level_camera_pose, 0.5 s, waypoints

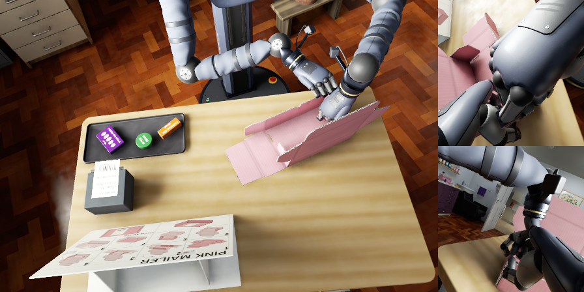R 261 876 599, 51 79 -33, 43 -57 -70, 0, tips 18 37 102, 20 55 101, 6 43 70, -10 40 62, -21 40 56. L 274 913 553, 36 91 19, 81 -41 42, 12, tips 17 -27 107, 18 -65 106, 7 -43 70, -10 -40 63, -21 -39 57. Camera 943, -9 89 44, 99 10 0
R565719400551579467543443430000t500500500i500500500m500500500r500500500l500500500 L569728388536591519581459542012t500500500i500500500m500500500r500500500l500500500

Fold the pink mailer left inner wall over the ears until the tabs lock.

R565719399551579467543443430013t500491505i498512506m500500504r500500504l500500503 L570729389535592519581460542000t503480491i502513494m500499496r500499495l500498496
